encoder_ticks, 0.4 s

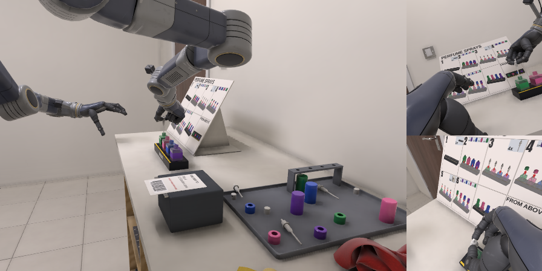R joints 33 75 -110 87 24 -39 128, 603 -41 955, 22 61 -76, 93 -38 -4, 3, tips 17 32 107, 19 56 109, 7 44 67, -10 41 60, -21 40 54. L joints 16 43 25 35 65 -91 -84, 604 199 929, 16 -73 -66, -57 48 -66, 96, tips 15 12 123, 21 -106 124, 4 -106 125, -13 -107 122, -28 -104 102. Torso joints 655. Base. Camera -263 -584 1149, 89 39 -24, 41 -91 1
2429,2905,801,3037,2321,1607,3501,3,17,32,107,19,56,109,7,44,67,-10,41,60,-21,40,54,2233,2535,2334,2447,2786,1017,1088,96,15,12,123,21,-106,124,4,-106,125,-13,-107,122,-28,-104,102,655,0,0,2048

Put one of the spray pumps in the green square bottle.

2425,2865,790,3007,2274,1623,3516,0,17,33,106,19,53,107,7,44,68,-10,41,59,-21,40,55,2233,2535,2334,2448,2786,1017,1089,96,15,12,123,21,-106,124,4,-106,125,-13,-107,122,-28,-104,102,655,0,0,2048
